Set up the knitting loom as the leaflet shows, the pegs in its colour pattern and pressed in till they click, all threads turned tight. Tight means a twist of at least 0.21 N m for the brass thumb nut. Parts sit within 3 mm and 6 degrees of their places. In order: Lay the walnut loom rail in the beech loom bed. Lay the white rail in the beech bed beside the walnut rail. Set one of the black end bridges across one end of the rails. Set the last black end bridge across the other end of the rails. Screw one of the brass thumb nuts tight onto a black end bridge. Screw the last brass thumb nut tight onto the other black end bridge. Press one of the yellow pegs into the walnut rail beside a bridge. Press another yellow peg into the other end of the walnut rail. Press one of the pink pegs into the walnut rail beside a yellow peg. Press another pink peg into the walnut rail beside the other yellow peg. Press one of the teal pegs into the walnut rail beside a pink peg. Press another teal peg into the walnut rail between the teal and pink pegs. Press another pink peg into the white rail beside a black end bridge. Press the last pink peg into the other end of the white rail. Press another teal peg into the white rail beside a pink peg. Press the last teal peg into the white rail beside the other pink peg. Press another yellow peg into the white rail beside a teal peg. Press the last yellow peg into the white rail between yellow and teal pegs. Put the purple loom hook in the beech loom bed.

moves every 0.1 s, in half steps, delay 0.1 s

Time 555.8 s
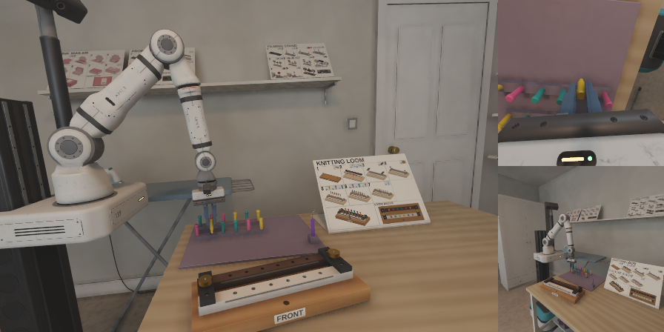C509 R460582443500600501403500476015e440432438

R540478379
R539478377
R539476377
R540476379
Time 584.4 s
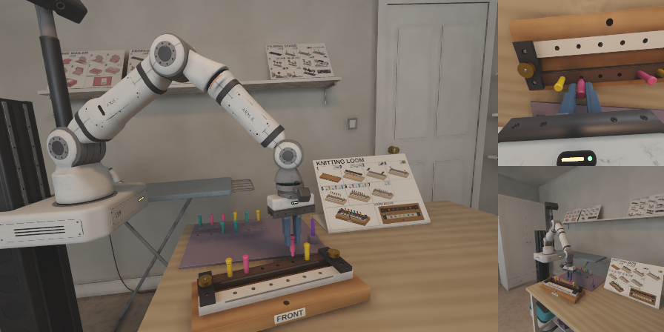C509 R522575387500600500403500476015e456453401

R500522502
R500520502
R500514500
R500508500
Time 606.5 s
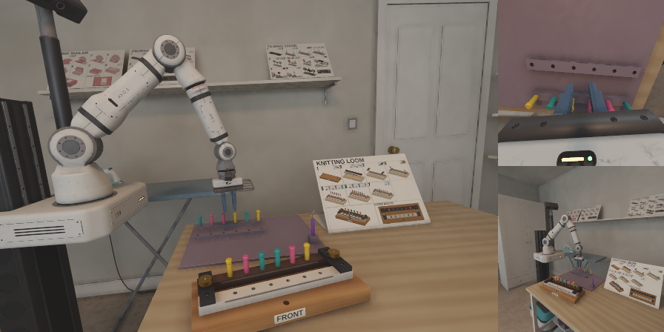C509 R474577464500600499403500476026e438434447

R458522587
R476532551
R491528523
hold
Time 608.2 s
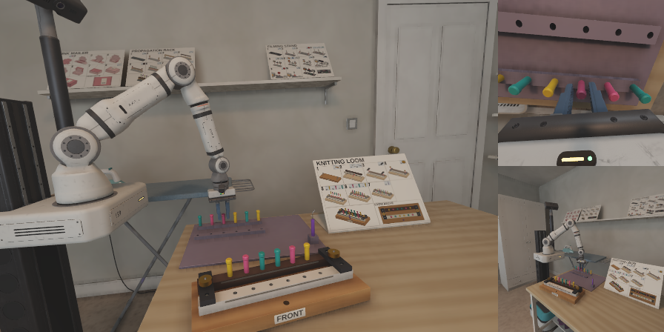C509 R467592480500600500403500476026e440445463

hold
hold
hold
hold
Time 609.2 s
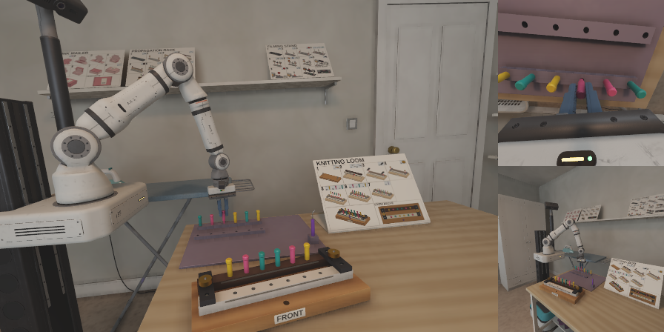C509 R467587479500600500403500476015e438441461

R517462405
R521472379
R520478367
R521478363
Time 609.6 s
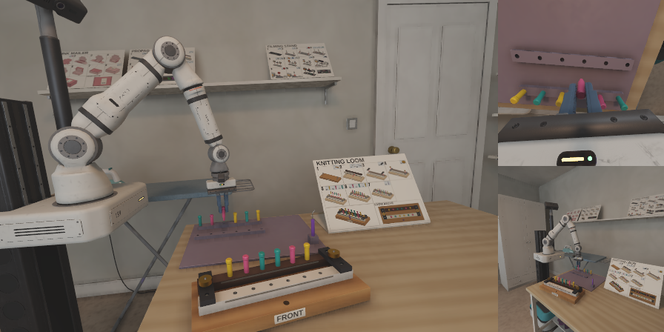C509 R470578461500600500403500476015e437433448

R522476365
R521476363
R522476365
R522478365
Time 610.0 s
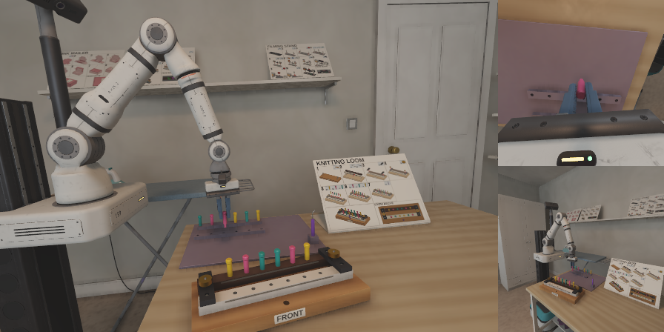C509 R474573433500600501403500476015e438429428

R524478364
R523476362
R521476363
R522478365
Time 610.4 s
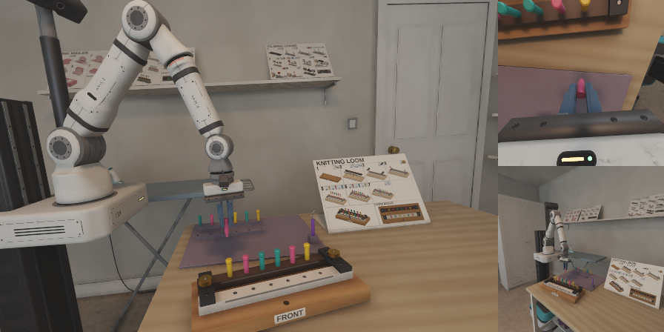C509 R478569405500600501403500476015e436427411

R522482365
R522490365
R520512375
R519534394
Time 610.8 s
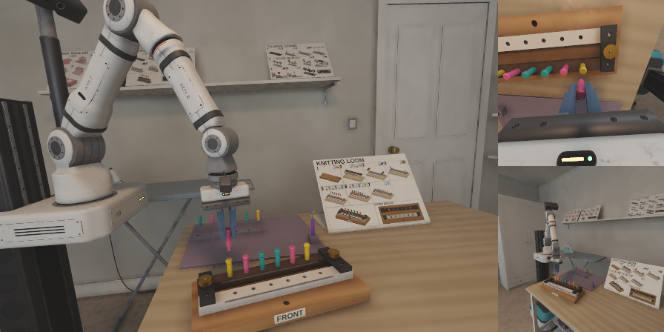C509 R483565377500600501403500476015e434429395

R514550433
R506550467
R502532491
hold
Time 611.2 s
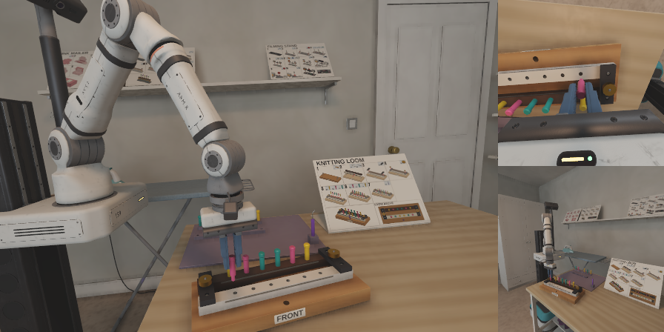C509 R485574362500600501403500476015e439437385

R500500500
hold
R500500500
R502506500
R502514500
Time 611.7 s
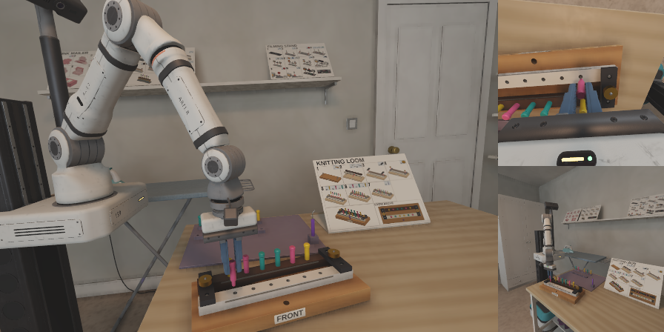C509 R485575361500600500403500476015e440438385

R502520500
R502520500
R500518502
R500516502
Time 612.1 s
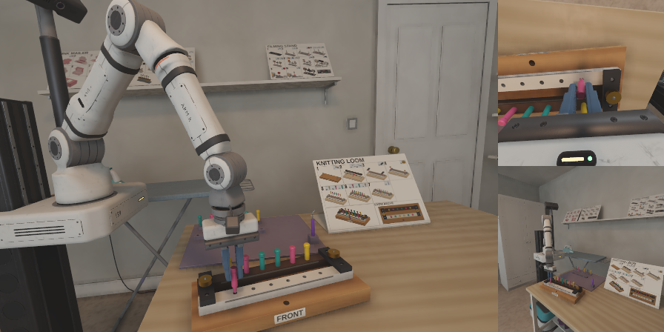C509 R486579361500600500403500476015e441441384

R500508500
hold
R500502500
hold
R500504500
R500510500
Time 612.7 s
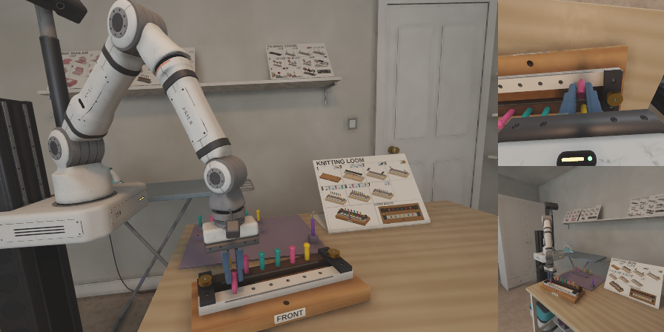C509 R486580362500600500403500476015e442442384

R500516500
R500520500
R500518500
R500520500
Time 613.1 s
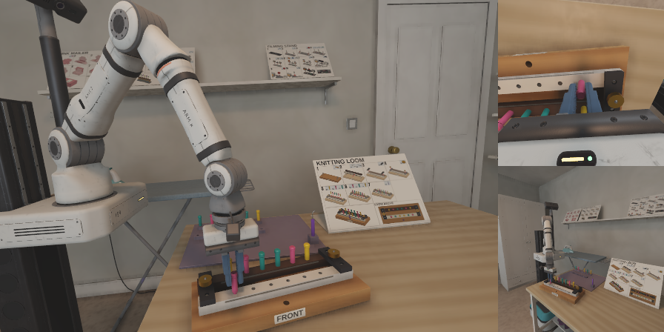C509 R486582362500600500403500476015e443443383

R500518500
R500516500
R500514500
R500510500
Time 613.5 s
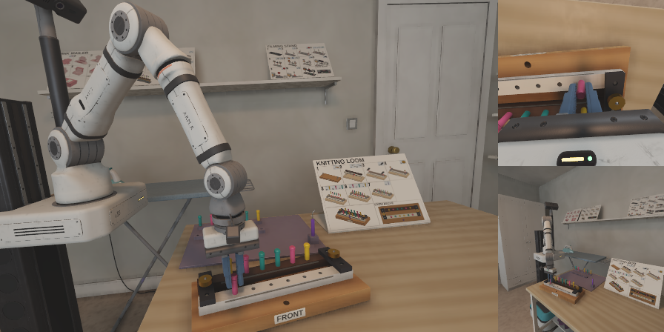C509 R486583362500600500403500476015e444444383

R500504500
R500502500
hold
hold
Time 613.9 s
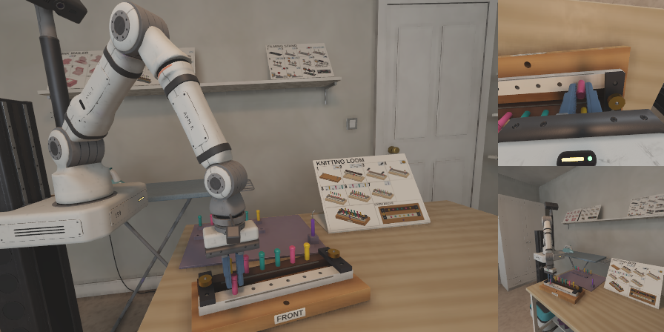C509 R486583362500600500403500476015e443444383

R500502500500500500511
hold
hold
hold
R500488500
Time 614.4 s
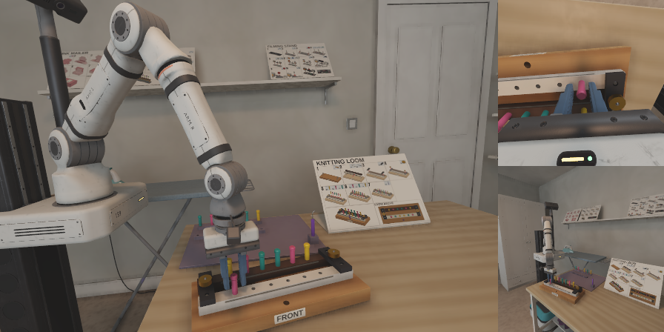C509 R486583362500600500403500476026e444444383

R500466500
R497452505
R493454514
R489470538
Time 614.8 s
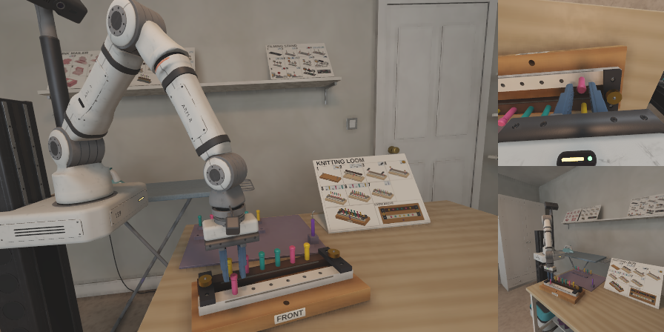C509 R486578362500600500403500476026e441440384

R482486568
R477498597
R471504615
R467506622500500500500
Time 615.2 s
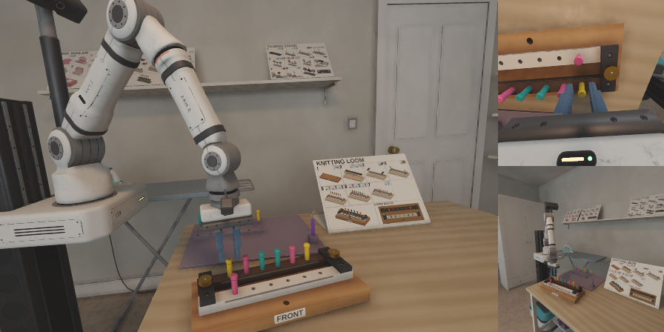C509 R482574375500600500403500476026e439434392

R465506624
R466504626
R466504626
R465506624
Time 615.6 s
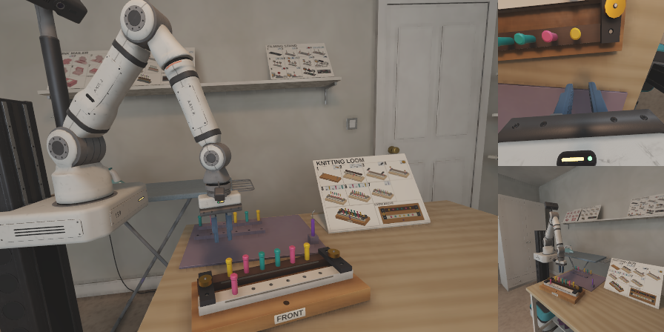C509 R475575401500600499403500476026e439430408

R467506624
R468506626
R466504626
R466504626
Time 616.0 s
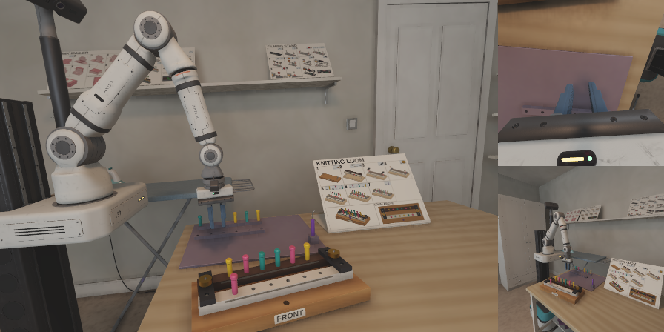C509 R468576426500600499403500476026e438429425

R466506626
R466506626
R468506626
R469506621
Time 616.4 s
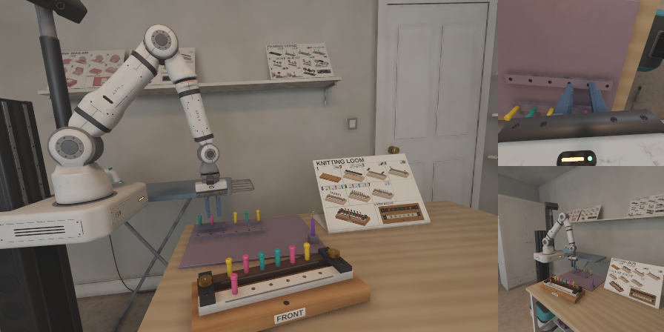C509 R461577452500600499403500476026e434429443

R469510615
R475518591
R486530557
R495530528
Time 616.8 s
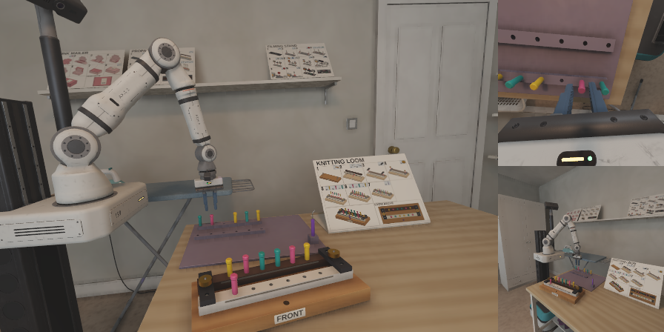C509 R455579475500600499403500476026e430432459

R499516511
R499502502502500500500
R500498500
hold
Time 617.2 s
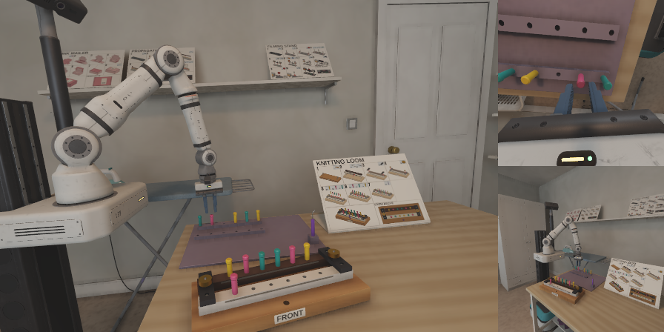C509 R454583479500600500403500476026e431435463

R502510500
R501528498
R501538498
R502540500
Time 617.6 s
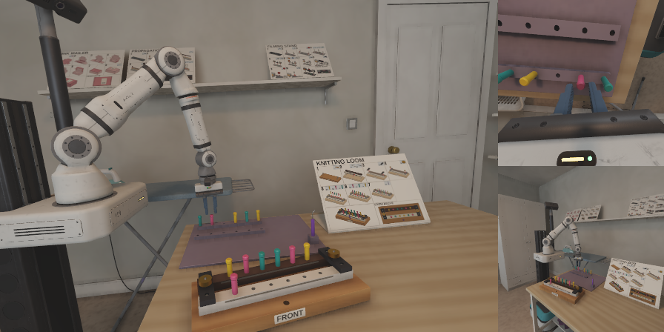C509 R454585479500600500403500476026e432437464

R500530500
hold
hold
hold
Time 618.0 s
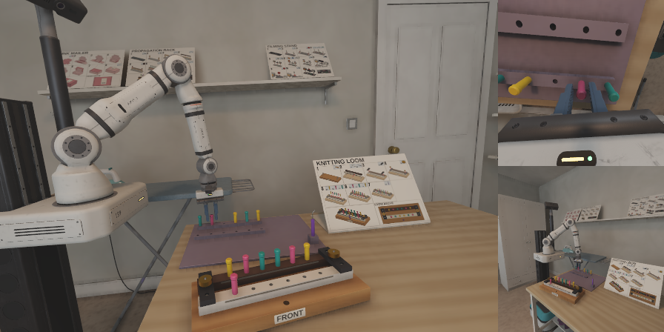C509 R454592479500600500403500476026e436442466

R500500500500500500475
hold
hold
hold
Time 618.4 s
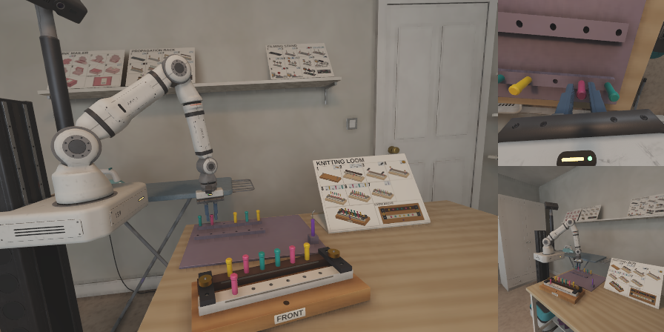C509 R454592479500600500403500476019e436442466

hold
hold
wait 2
R500476500
R503454495
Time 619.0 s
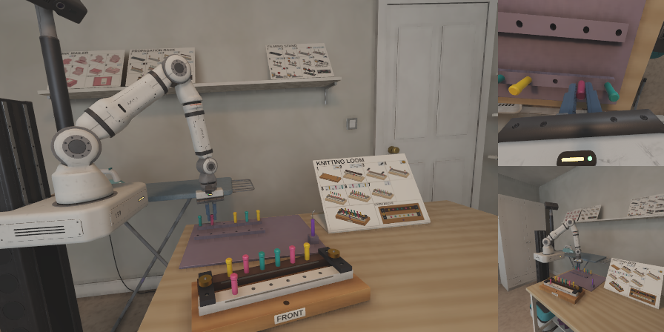C509 R454591478500600500403500476015e436442466

R520448472
R540460447
R564470420
R577476404
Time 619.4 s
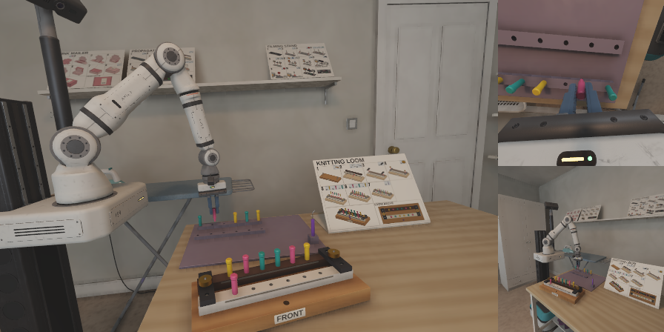C509 R460582471500600500403500476015e434435458

R583478397
R582480393
R584480392
R582480393
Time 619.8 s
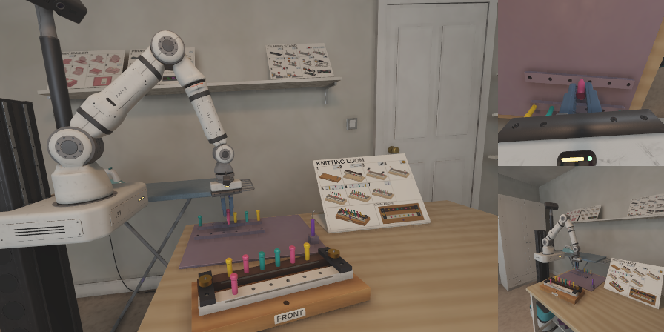C509 R477577450500600501403500476015e440433441

R582480393
R585480394
R585480394
R583480395
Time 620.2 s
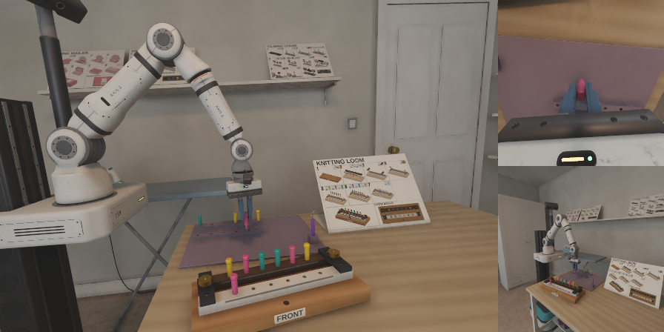C509 R494573428500600501403500476015e444435426

R582480393
R583480395
R583480395
R583480395498500499500
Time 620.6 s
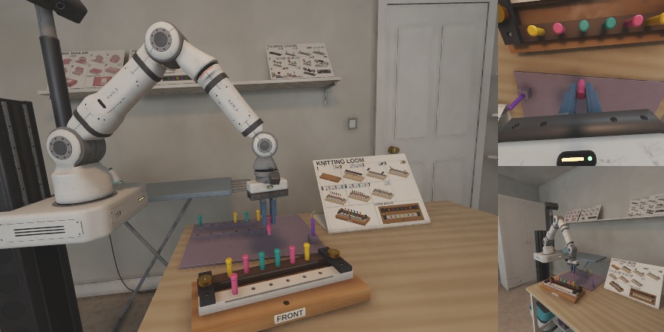C509 R512569405500600501403500476015e449440413

R583482395
R581488397
R575506405
R564528418
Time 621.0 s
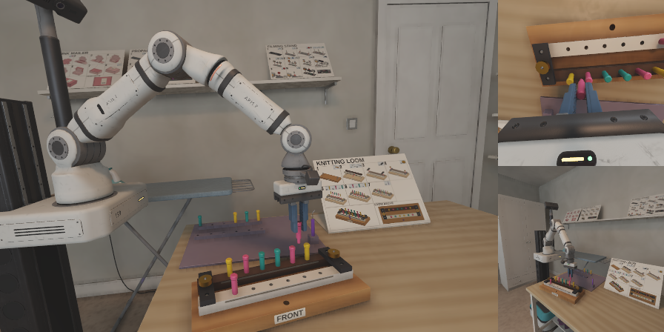C509 R529566384500600500403500476015e455450402

R542544446
R520546474
R507530494
hold
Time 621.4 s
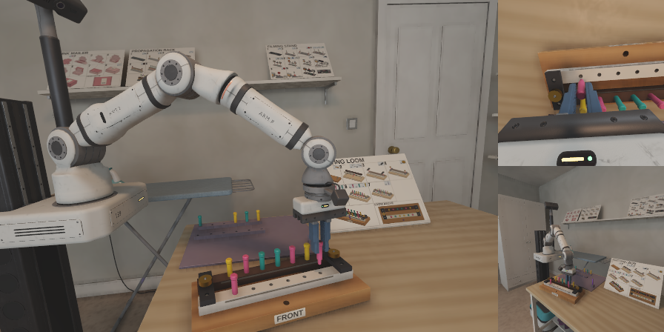C509 R537575374500600500403500476015e461465395

hold
hold
hold
R500506502
R500514502
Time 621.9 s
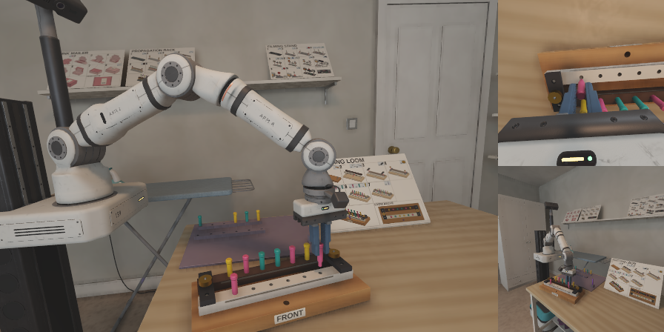C509 R537575374500600500403500476015e461466395

R500520502
R500522500
R500520500
R500516500
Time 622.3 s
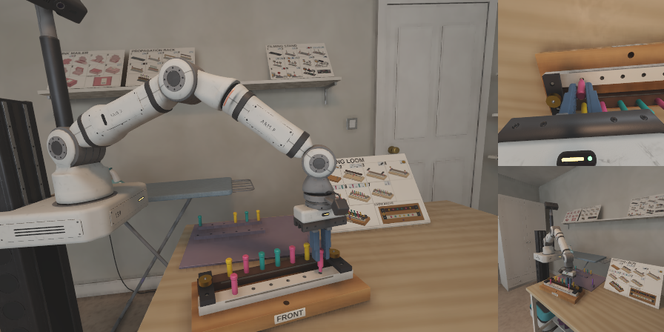C509 R537579374500600500403500476015e462468395

R500508500
hold
hold
R500510500
R500516500
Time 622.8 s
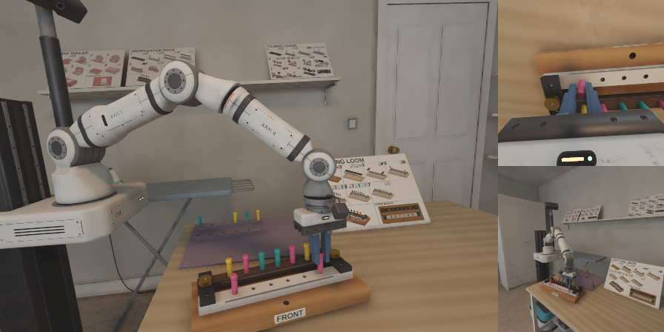C509 R537581374500600500403500476015e462470395

R500520500
R500520500
R500520500
R500522500
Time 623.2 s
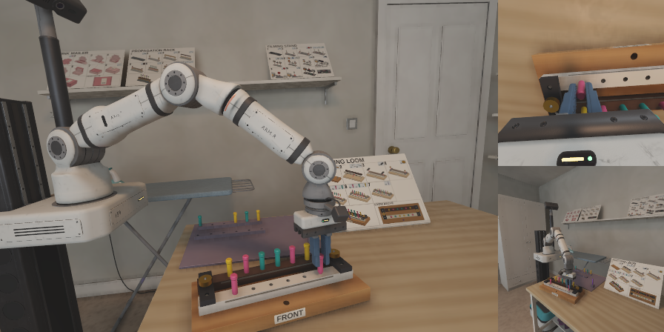C509 R537582374500600500403500476015e463471394

hold
hold
R500508500
R500504500
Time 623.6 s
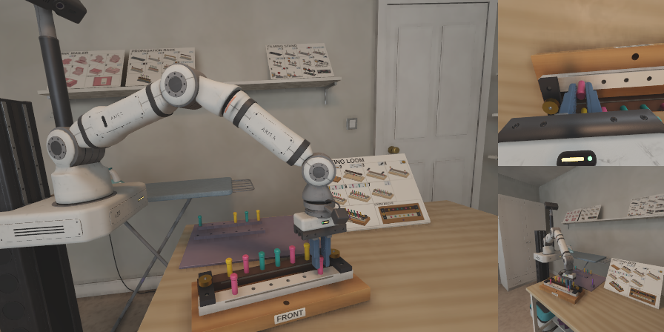C509 R537583374500600500403500476015e463472394

R500502500
hold
hold
R500502500500500500511
hold
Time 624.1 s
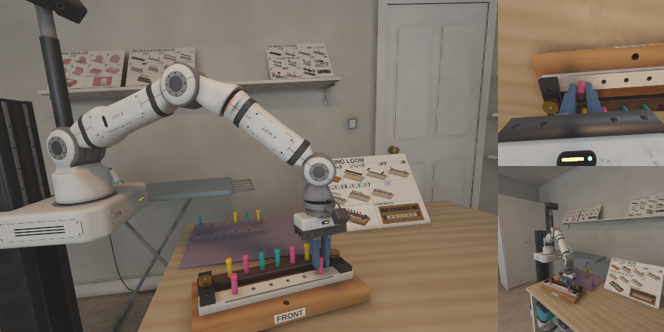C509 R537583374500600500403500476015e463471394

hold
hold
R500486500
R500464500
